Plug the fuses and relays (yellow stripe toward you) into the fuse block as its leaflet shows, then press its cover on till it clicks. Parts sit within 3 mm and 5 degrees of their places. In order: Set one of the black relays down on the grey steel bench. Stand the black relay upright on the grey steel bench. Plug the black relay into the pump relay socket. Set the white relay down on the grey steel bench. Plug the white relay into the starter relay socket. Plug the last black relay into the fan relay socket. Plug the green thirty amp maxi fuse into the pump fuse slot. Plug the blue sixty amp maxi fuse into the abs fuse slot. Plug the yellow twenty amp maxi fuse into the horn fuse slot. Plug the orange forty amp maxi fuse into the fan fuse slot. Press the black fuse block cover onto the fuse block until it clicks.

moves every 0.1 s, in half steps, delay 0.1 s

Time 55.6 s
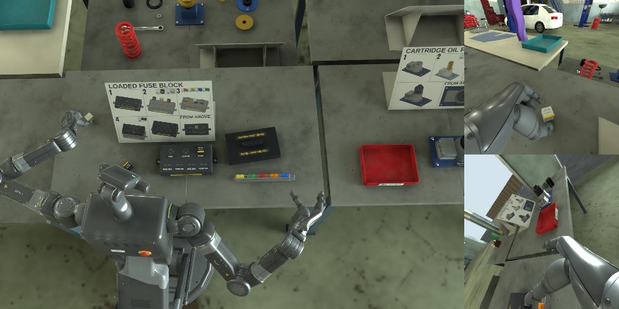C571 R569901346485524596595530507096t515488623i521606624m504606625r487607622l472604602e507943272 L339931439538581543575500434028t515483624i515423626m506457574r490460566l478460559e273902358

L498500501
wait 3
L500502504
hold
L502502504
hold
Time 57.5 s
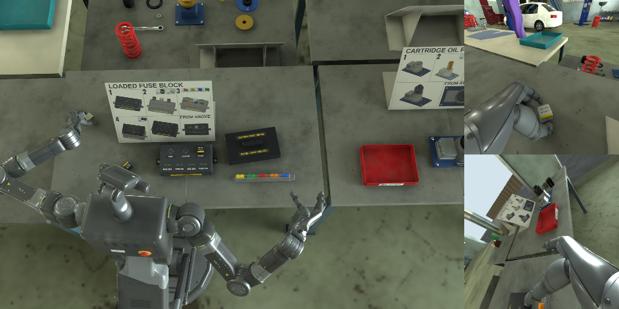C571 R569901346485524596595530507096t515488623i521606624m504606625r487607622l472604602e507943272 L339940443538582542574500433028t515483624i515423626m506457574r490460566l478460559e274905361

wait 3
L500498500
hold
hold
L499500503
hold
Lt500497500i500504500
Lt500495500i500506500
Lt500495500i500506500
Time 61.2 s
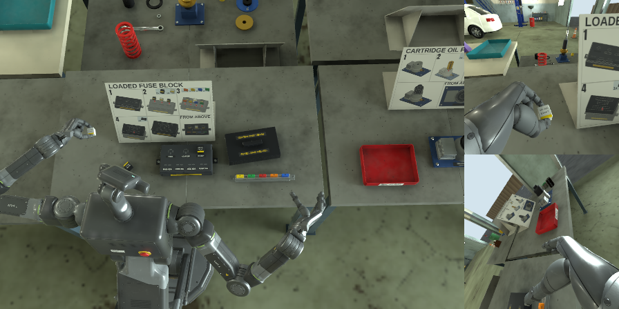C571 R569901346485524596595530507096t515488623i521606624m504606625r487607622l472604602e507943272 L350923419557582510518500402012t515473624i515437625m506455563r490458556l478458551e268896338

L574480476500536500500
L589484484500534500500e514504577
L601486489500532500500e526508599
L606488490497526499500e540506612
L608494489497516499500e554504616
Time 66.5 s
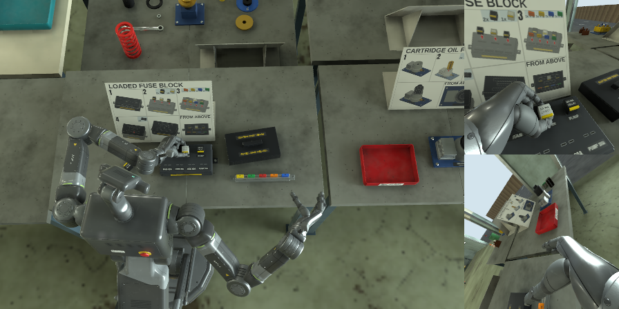C571 R569901346485524596595530507096t515488623i521606624m504606625r487607622l472604602e507943272 L448932403559581502504500400012t518474624i516438625m506455563r490458556l478458551e349901410

L500494500
L498492501
L498492501t503464485r500499500
hold
hold
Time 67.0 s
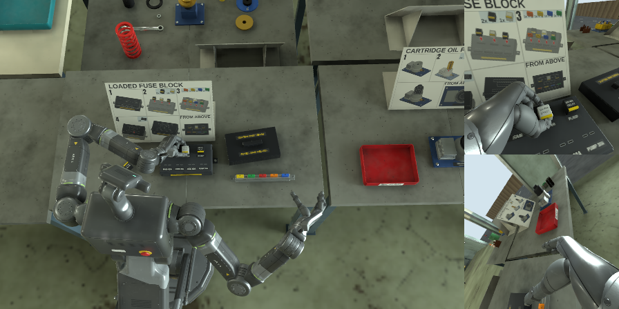C571 R569901346485524596595530507096t515488623i521606624m504606625r487607622l472604602e507943272 L448932403557582502504499400012t516474624i515438625m506455563r490457556l478458551e350899411

L497496499t502481495i503518494
Lt501500500i500501500r500501500
Lt500501500i500499500
L498494501t500501500i500499500
L498494501t500502499i500499499
L496492502i500499499
L494476501t500507500i500491500m500501504r500500503l500501503
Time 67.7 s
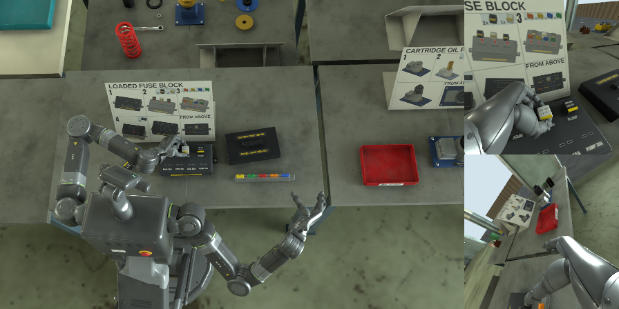C571 R569901346485524596595530507096t515488623i521606624m504606625r487607622l472604602e507943272 L448931403558582502504499400017t516477624i515435625m506455563r490458556l478458551e350898410

L484458500498504501500t500506500i500490500r500501503
L455454497500516504500t499504500m500500506r500501507l501502506
L424462493502526504500t499500500i500497500m500500506e401478490
L400476488502532504500m500500506r500500503l500500503
L390492482502536504500m500500505r500500502l500500502
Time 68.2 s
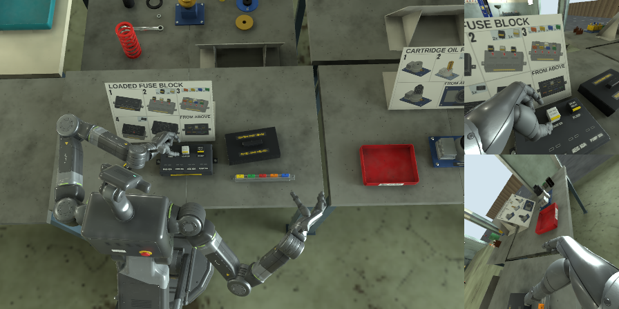C571 R569901346485524596595530507096t515488623i521606624m504606625r487607622l472604602e507943272 L439922402556583496494500400027t515483624i515425625m506456569r490460562l479461556e338893410

L391502479501538502500m500500503r500500502l500500502
L393502478499538503500r500500502e351516426
L396502479499536503500r500500502e362508409
L394504480500536504500
L391504479500538504500
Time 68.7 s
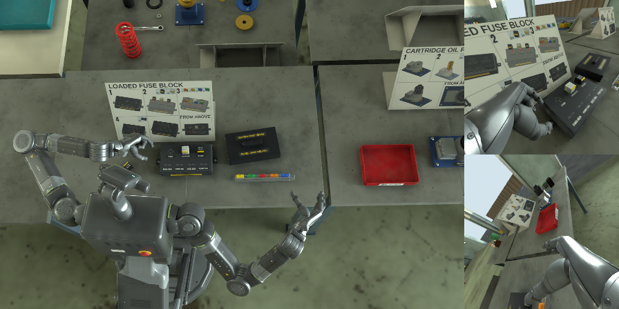C571 R569901346485524596595530507096t515488623i521606624m504606625r487607622l472604602e507943272 L410921395549584479461500408026t515482624i515425625m506456574r490460565l478461559e298897393

L396504479499536503500
L407508484500532500500
L424514489500526500500
L453522493498518501500
L481526499
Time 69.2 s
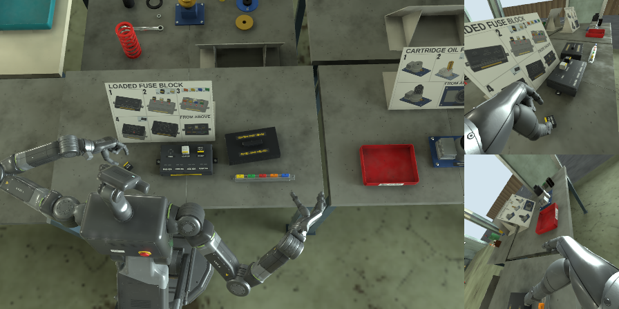C571 R569901346485524596595530507096t515488623i521606624m504606625r487607622l472604602e507943272 L383923389540586467435501424026t515482624i515425625m506456574r490460566l478460559e275899362

L495520503
hold
hold
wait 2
L497500504
B499499500
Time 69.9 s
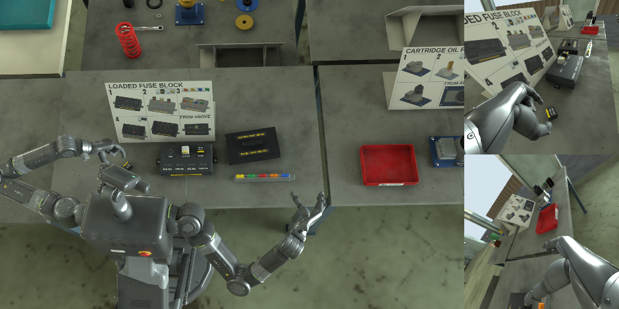C571 R569901346485524596595530507096t515488623i521606624m504606625r487607622l472604602e507943272 L381927389538586465432500426026t515482624i515425625m506456574r490460566l478460559e273900359

L496500505 B499498500
L496498505 B499497500
L494498506 B498497500
L493500508 B497496500
L490500507 B497496500
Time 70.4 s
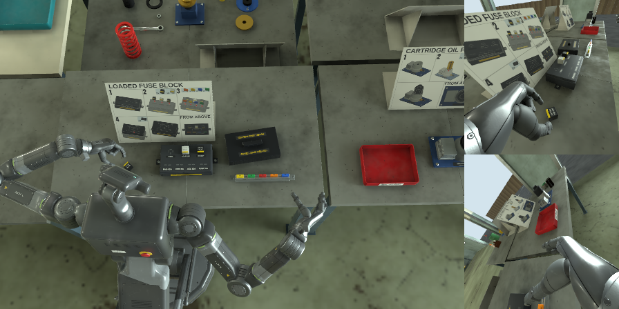C571 R570901346485524596595530507096t515488623i521606624m504606625r487607622l472604602e508943271 L381927389538586465432500426026t515482624i515425625m506456574r490460566l478460559e274900358

L489500508 B497495500
L487500509 B497495500
L488500511 B497494500
L488500511 B497494500
L488500511 B496493500
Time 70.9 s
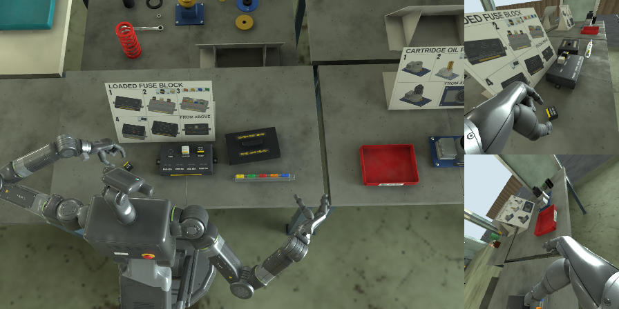C571 R572901344485524596595530507096t515488623i521606624m504606625r487607622l472604602e511943270 L380927389538586465432500426026t515482624i515425625m506456574r490460566l478460559e276900354

L484500513 B495492500
L483498511 B495492500
L483498511 B495492500
L481500515 B495491500
L481500515 B494490500
